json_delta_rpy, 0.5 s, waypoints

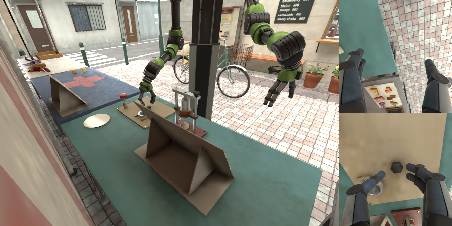R 439 -365 860, 0 0 -100, -73 69 0, 44, tips 0 -31 145, 12 30 146, -12 30 147. L 660 324 1032, 0 0 -100, -58 82 0, 126, tips 0 75 145, 12 -74 147, -12 -74 147. Base. Camera 1359 -35 1358, -84 -17 -52, -17 98 -4

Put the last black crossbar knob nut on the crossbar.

{"right": {"position": {"x": -1.0, "y": 1.1, "z": -27.0}, "rotation": {"roll": -0.1, "pitch": 0.2, "yaw": 0.0}, "thumb": {"thumb_x": 0.0, "thumb_y": -0.1, "thumb_z": 0.0}, "index": {"index_x": 0.0, "index_y": -0.2, "index_z": 0.0}}, "left": {"position": {"x": 0.1, "y": 0.1, "z": -0.1}, "rotation": {"roll": -0.1, "pitch": 0.1, "yaw": 0.0}}, "base": {"forward": 0.1, "left": 0.2, "turn_left": 0.0}}
